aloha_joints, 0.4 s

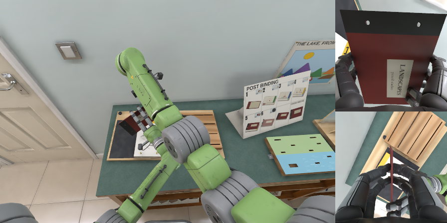R joints -32 38 48 21 113 135 -56, 608 53 249, 15 -23 -96, -84 -54 -1, 0, tips 19 -5 145, 18 7 146, -18 7 146, -18 -5 146. L joints -37 -4 17 74 62 84 86, 583 116 173, 84 55 4, -18 21 96, 126, tips 18 85 139, 18 -83 139, -18 -83 139, -18 85 138. Torso joints 755. Base. Camera 110 -1 796, 63 -2 -78, -2 -100 0
[-0.648, -0.067, 0.294, 1.285, 1.085, 1.460, 1.504, 1.00, 0.018, 0.085, 0.139, 0.018, -0.083, 0.139, -0.018, -0.083, 0.139, -0.018, 0.085, 0.138, -0.562, 0.666, 0.843, 0.367, 1.975, 2.356, -0.971, 0.00, 0.019, -0.005, 0.145, 0.018, 0.007, 0.146, -0.018, 0.007, 0.146, -0.018, -0.005, 0.146, 0.755, 0.000, 0.000, 0.000]

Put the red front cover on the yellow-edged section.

[-0.650, -0.060, 0.295, 1.280, 1.087, 1.462, 1.501, 1.00, 0.018, 0.068, 0.145, 0.018, -0.053, 0.148, -0.018, -0.053, 0.148, -0.018, 0.053, 0.148, -0.559, 0.666, 0.846, 0.365, 1.973, 2.357, -0.978, 0.00, 0.019, -0.007, 0.146, 0.018, 0.008, 0.146, -0.018, 0.008, 0.146, -0.018, -0.006, 0.146, 0.755, 0.000, 0.000, 0.000]
